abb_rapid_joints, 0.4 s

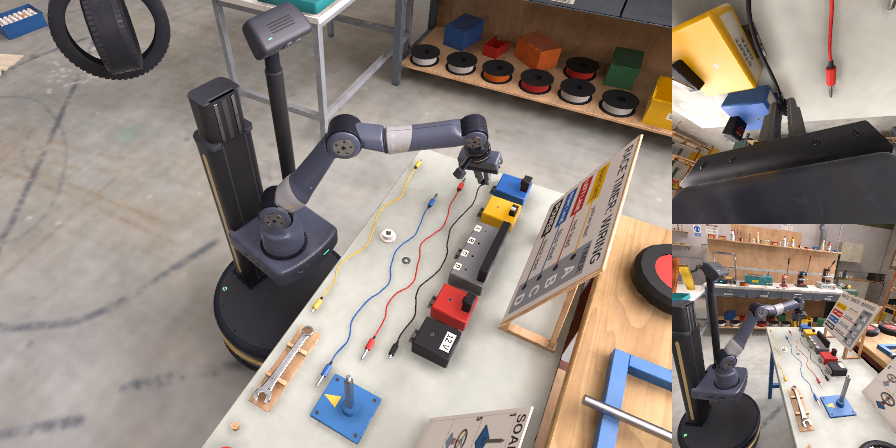R joints -39 42 38 11 81 114, 524 429 70, 13 35 -93, -95 -21 -21, 12. Torso joints 224. Base. Camera 969 -606 1059, -49 46 -74, 72 70 -4
MoveAbsJ [-38.8,42.2,37.7,11.1,81.4,114.4], vmax, fine, tool0;
g_MoveTo 12.0;
Set_torso [224.3];
Set_base [0.0,0.0,0.0];

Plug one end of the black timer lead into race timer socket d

MoveAbsJ [-42.1,40.9,35.3,-14.2,81.0,116.4], vmax, fine, tool0;
g_MoveTo 0.0;
